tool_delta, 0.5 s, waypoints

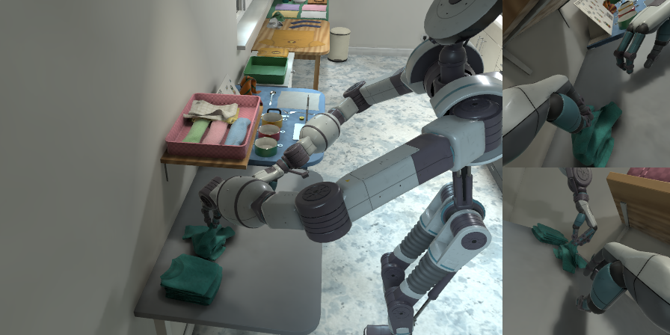R 4 1078 1361, -38 90 -23, -82 -44 -36, 50, tips 21 23 153, 30 93 155, 5 93 154. L -147 1045 1203, 2 100 0, 41 0 -91, 0, tips 19 -50 153, 30 -58 153, 3 -64 156. Base. Camera 1892, -1 56 83, 100 1 0

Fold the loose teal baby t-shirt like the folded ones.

R500500500500500500499t500500500 L500507491504501495500t506468486i498518492m504514493 B500500500
